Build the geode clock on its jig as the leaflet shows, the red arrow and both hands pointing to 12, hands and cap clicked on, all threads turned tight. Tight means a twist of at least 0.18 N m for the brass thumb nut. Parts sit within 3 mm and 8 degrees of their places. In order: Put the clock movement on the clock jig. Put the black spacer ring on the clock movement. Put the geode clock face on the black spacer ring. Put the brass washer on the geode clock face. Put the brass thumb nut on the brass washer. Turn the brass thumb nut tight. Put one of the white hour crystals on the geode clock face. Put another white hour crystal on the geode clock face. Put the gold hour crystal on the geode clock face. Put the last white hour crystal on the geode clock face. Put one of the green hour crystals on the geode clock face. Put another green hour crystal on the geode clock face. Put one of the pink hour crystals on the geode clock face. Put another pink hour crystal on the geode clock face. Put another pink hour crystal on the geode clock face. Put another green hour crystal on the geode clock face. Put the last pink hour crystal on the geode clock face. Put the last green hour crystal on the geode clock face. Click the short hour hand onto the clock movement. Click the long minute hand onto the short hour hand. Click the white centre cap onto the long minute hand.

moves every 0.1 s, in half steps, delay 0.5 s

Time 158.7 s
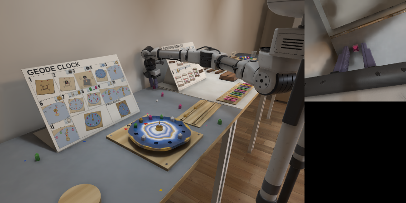C523 R503605561518597519572500431028e573546506

R503436489
R506410468
R510412444e537460510
R515428418499504498500
R519448398497510499500e550464512
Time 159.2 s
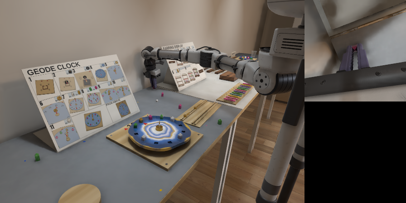C523 R503605561518597519572500431011e573546506

R521470386500512500500e547454508
R520484381500512500500e542442500
R522498380497512499500e532458499
R522500380497512499500e523474500
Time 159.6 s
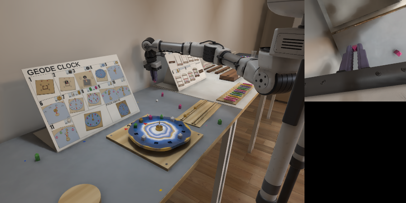C523 R505590555518596520572501431011e577538507

R522504380497512499500e519486500
R521502379497510499500e511486498
R521502379497512499500e503490498
R522502380497512499500
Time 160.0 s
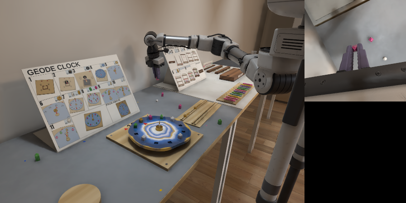C523 R508583533519596519567502426011e587529509

R522502380500512500500
R521502379500512500500
R521502379497512499500
R519502380497510499500
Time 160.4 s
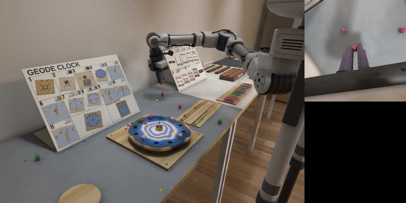C523 R513583509520597517562501421011e592524509

R519500380498510501500
R520500377500512500500
R521502379498512501500e451496481
R519502380497512499500e443506481
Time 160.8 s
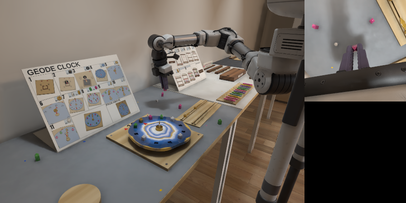C523 R518583482522597515554501416011e589521507

R520504381497512499500e438506475
R522506380499510498500e432498467
R520512381500508500500
R518520390498506501500
